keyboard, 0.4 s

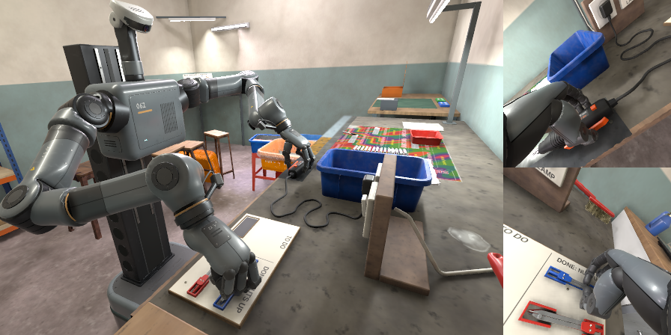R -47 357 336, -2 100 2, 77 2 -64, 0, tips 17 33 108, 24 53 109, 6 45 63, -13 39 59. L 144 339 848, -1 100 -3, -86 0 51, 43, tips 14 -19 124, 26 -79 125, 6 -79 125, -14 -43 56. Base. Camera 370, -2 37 93, 100 5 0

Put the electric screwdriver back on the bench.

R> z12 thumb 0 -8 1 index 1 12 0 middle 0 0 6 ring 0 0 5 L> z16 thumb 1 13 -1 index 1 -9 -1 middle 0 -8 -1 ring 0 1 4
